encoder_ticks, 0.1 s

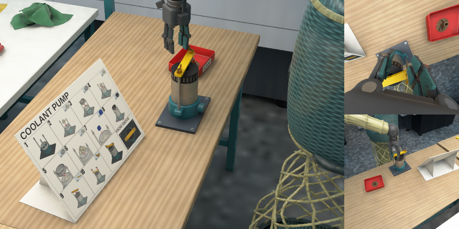R joints 130 39 51 124 -70 -66 -70, 595 -127 234, 0 -1 -100, -65 -76 1, 43. Torso joints 656. Camera 122 1357 1131, 25 -75 -61, -95 -31 0
3523,2493,2627,3456,1254,1302,1257,43,656

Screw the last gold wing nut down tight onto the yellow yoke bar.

3531,2511,2624,3481,1246,1299,1215,44,656
